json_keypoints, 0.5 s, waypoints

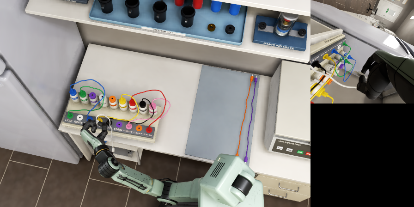R 405 537 1004, 96 -15 -23, 15 99 -1, 0, tips 23 42 128, 25 69 131, 8 54 75, -14 51 67. Base. Camera -177 210 2530, 41 4 -91, 6 -100 -2
{"arm": {"points": [289.8, 555.2, 1031.8, 403.7, 527.4, 1004.4, 406.8, 547.2, 1004.3], "thumb": [22.5, 42.4, 127.6], "index": [24.8, 68.5, 130.7], "middle": [8.1, 53.8, 75.2], "ring": [-13.6, 51.5, 67.4]}, "base": [0.0, 0.0, 0.000]}

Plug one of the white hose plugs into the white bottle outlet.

{"arm": {"points": [429.0, 574.4, 1026.2, 543.3, 548.2, 998.8, 546.1, 568.0, 998.8], "thumb": [26.6, 66.2, 113.7], "index": [29.7, 45.3, 113.6], "middle": [8.1, 54.3, 74.8], "ring": [-13.6, 51.4, 67.4]}}
